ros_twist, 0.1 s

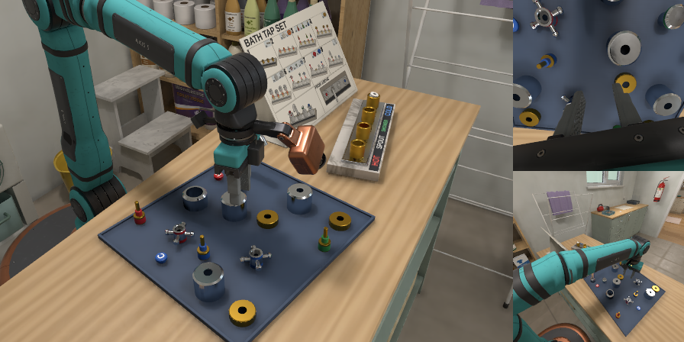R 517 -383 115, 1 1 -100, 33 94 1, 38. Base. Camera 567 -1078 652, -2 82 -58, 100 2 -1

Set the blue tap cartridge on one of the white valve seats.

twist: {linear: {x: -0.160, y: -0.144, z: -0.028}, angular: {x: 0.00, y: 0.00, z: 0.00}}
gripper: {position: 0.038}
cmd_vel: {linear: {x: 0.000, y: 0.000}, angular: {z: 0.00}}
